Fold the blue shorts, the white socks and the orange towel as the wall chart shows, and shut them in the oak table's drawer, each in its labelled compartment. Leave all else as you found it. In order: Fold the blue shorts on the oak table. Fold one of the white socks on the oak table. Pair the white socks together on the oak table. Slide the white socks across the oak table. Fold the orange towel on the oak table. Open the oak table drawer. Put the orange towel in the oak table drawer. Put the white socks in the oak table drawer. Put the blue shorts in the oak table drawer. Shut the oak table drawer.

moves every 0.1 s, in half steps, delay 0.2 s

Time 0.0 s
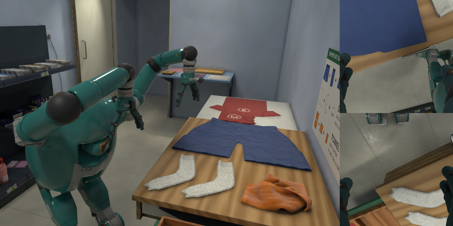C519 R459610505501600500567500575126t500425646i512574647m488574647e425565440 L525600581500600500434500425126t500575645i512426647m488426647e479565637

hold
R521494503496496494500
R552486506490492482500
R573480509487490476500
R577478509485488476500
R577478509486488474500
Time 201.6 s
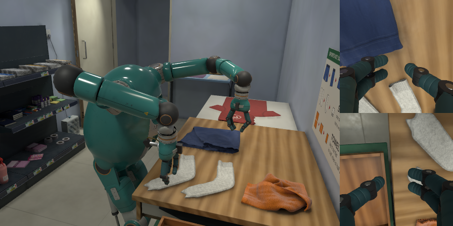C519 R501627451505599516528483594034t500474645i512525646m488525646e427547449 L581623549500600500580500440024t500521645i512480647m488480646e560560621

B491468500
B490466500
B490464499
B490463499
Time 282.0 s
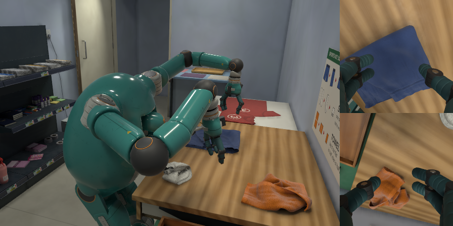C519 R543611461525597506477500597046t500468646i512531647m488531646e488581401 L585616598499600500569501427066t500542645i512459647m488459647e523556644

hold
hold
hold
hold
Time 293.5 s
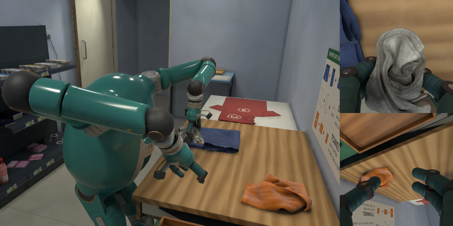C519 R517605419538582543425500566046t500468646i512531647m488531646e421543399 L529632541500600500455500411025t500525646i512484647m488482647e548560615

L507500519e489510519
L505500518e495540522
L505500518e499582526
L508502521e497600525
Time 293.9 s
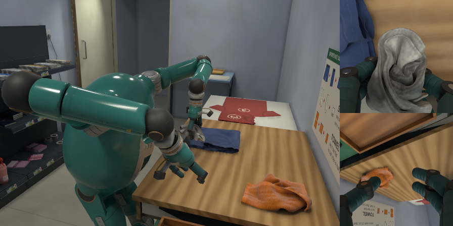C519 R517605419538582543425500566046t500468646i512531647m488531646e421543399 L531632549500600501455501411025t500525646i512484647m488482647e544560622

L508502521e493586521
L508500526e486574520
L512498541503500499500e474568534
L516502558e456540555
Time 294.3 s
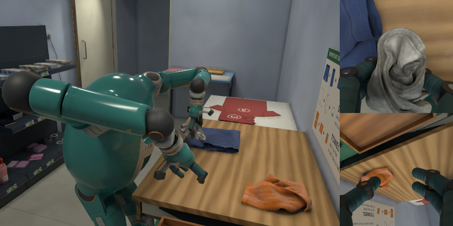C519 R517605419538582543425500566046t500468646i512531647m488531646e421543399 L533632554500600500455500411025t500525646i512484647m488482647e543578628

L521500569e437490570
L524500577
L526498584
L527498587
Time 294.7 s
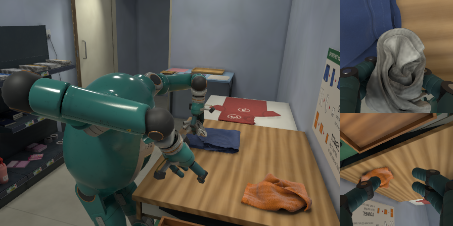C519 R517605419538582543425500566046t500468646i512531647m488531646e421543399 L536632565500600501455501410025t500525646i512484647m488482647e534585639

L525500586
L525500586499502502500
L527498587
L529496586
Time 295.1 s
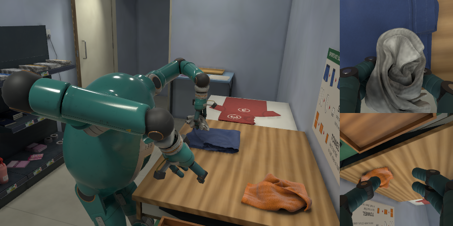C519 R517605419538582543425500566046t500468646i512531647m488531646e421543399 L541632582500600501456501410025t500525646i512484647m488482647e513564652

L528498588499498497500
L528498589
L528498589
L528500588
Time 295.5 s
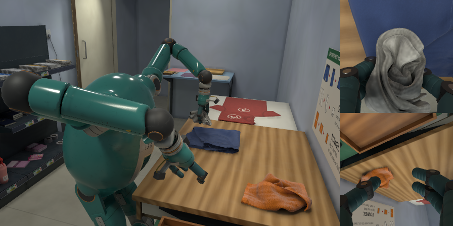C519 R517605419538582543425500566046t500468646i512531647m488531646e421543399 L548632603500600501455501411025t500525646i512484647m488482647e497539647

L523504581
L510512570
L501520562
L498524558
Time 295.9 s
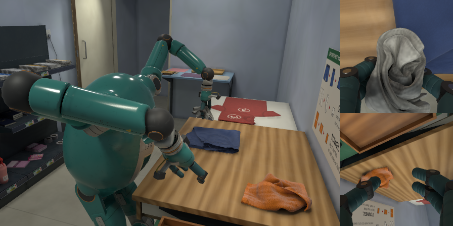C519 R517605419538582543425500566046t500468646i512531647m488531646e421543399 L553632622500600501455501410025t500525646i512484647m488482647e493535645

L499524556
L499522556500500500500
L499522556
L499522556
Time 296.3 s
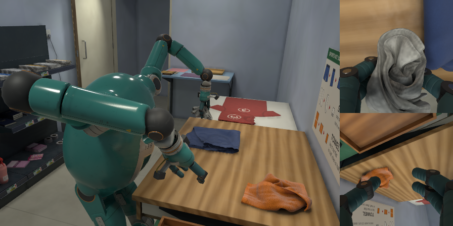C519 R517605419538582543425500566046t500468646i512531647m488531646e421543399 L553637635500600501455501411025t500525646i512484647m488482647e492535646

L498524548
L499524526
L500524509
L498524504
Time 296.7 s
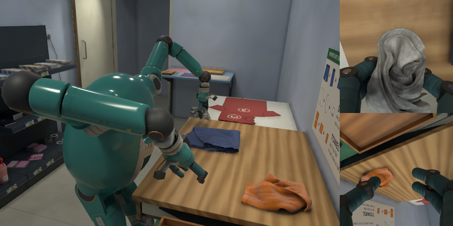C519 R517605419538582543425500566046t500468646i512531647m488531646e421543399 L552642646500600501455501411025t500525646i512484647m488482647e492537647

L498520504
hold
hold
hold
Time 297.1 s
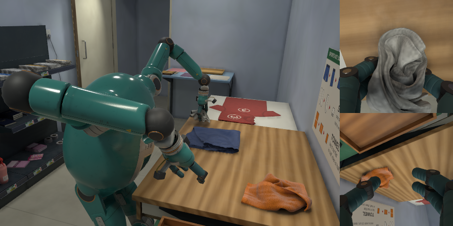C519 R517605419538582543425500566046t500468646i512531647m488531646e421543399 L552647648500600501455501411025t500525646i512484647m488482647e494539648

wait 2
L500510500
L499520502
L498526504
L500524504
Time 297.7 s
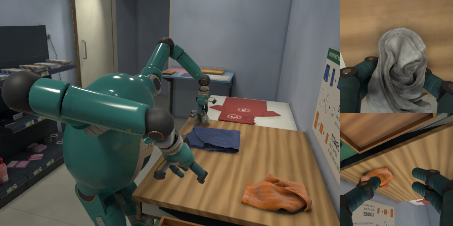C519 R517605419538582543425500566046t500468646i512531647m488531646e421543399 L552648648500600501455501411025t500525646i512484647m488482647e495540648

hold
L500504500
hold
hold
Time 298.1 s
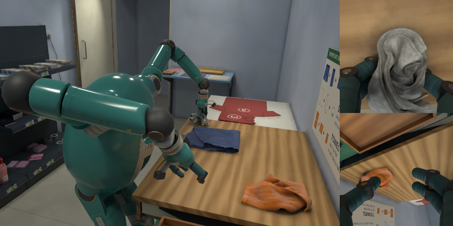C519 R517605419538582543425500566046t500468646i512531647m488531646e421543399 L552652649500600501455501411025t500525646i512484647m488482647e496542649

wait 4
Lt500508502i500490502m500491502
Lt500524503i500467504m500468503
Lt500539500i500451500m500458501
Lt500533498i500458497m500467499
Lt500521497i500466493m500473495
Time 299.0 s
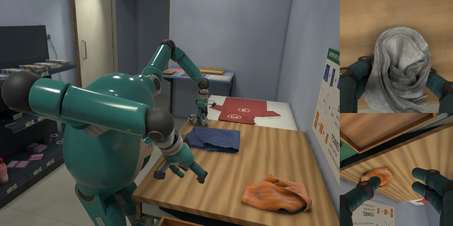C519 R517605419538582543425500566046t500468646i512531647m488531646e421543399 L552652648500600501455501411058t500541649i512467650m488464650e496542649

Lt500512498i500487497m500485497
Li500497499m500492498
hold
hold
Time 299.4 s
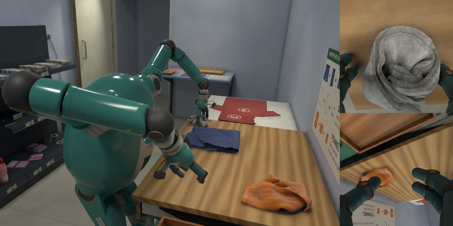C519 R517605419538582543425500566046t500468646i512531647m488531646e421543399 L552652649500600501455501411121t500568646i512428646m488433647e496542649

Lt500498500
Lt500498500i500501500
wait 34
L500486500
L503474499
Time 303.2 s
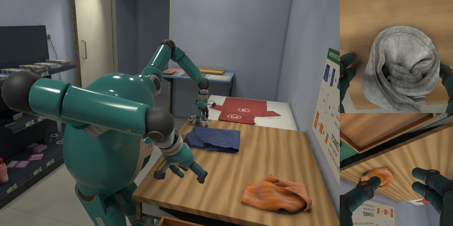C519 R517605419538582543425500566046t500468646i512531647m488531646e421543399 L552652649500600501455501411121t500570646i512431646m488431647e496542649

L503466499
L503468499
L501468498
L503466499
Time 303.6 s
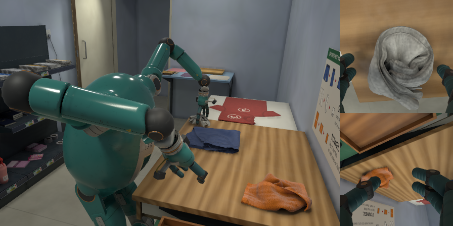C519 R517605419538582543425500566046t500468646i512531647m488531646e421543399 L552647648500600501455501411121t500570646i512431646m488431647e495540648

L503460497
L504458495
L502454495
L502454495
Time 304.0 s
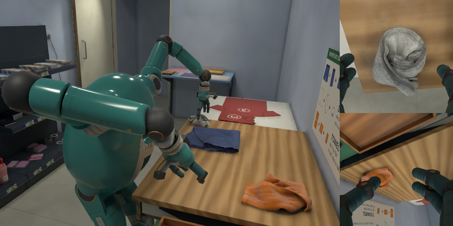C519 R517605419538582543425500566046t500468646i512531647m488531646e421543399 L553640648500600501455501411121t500570646i512431646m488431647e492536647

L504454495
L504458495
L502474496
L501490498
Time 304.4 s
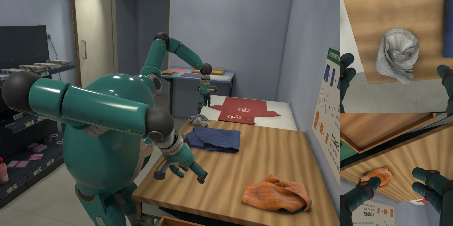C519 R517605419538582543425500566046t500468646i512531647m488531646e421543399 L554629647500600501455501411121t500570646i512431646m488431647e489533645

hold
hold
L497504501500486500500t500496500i500505500m500504500
L495506502502470501500m500505500
L495508502502464501500t500499500i500501500m500501500
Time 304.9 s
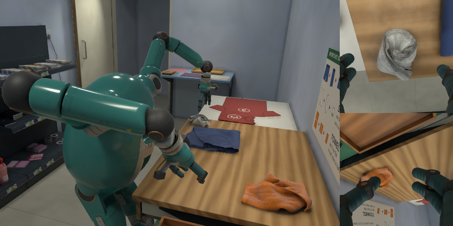C519 R517605419538582543425500566046t500468646i512531647m488531646e421543399 L554627647500600501455501411121t500570646i512431646m488431647e487532644

L496508500502464501500t500493501i500505501m500505501
L496508500504464502500t500499500i500501500m500501500
L493508501504464502500t500496501i500505501m500505501
L493508501502464501500t500502499i500498499m500499499
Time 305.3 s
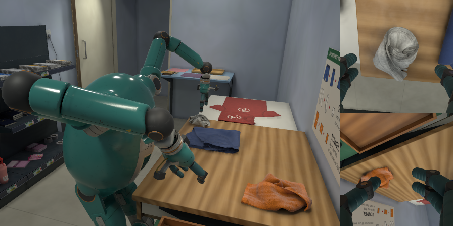C519 R517605419538582543425500566046t500468646i512531647m488531646e421543399 L553628647499600502478502403113t500566646i512436647m488435647e488531643

L496506500502464501500
L496506500504464502500
L496508500504464502500i500499500m500499500
L493508501502466501500
